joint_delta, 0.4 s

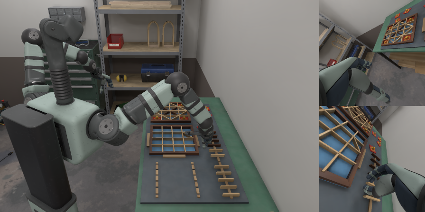R joints 133 31 -31 98 -30 1 -43, 494 -450 73, 0 -4 -100, 99 14 0, 16, tips 12 25 104, 20 54 105, 5 54 105, -8 34 55. L joints 161 24 27 124 35 -4 -6, 483 183 253, 0 0 -100, -100 0 0, 81, tips 13 10 103, 18 -89 104, 3 -89 105, -11 -90 102. Torso joints 709. Base. Camera -457 -706 834, 76 43 -48, 49 -87 1

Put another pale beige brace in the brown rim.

R500648398342347301356501t500500500i500499500m500500500r500500500 L499500500499500500500500 B500500500
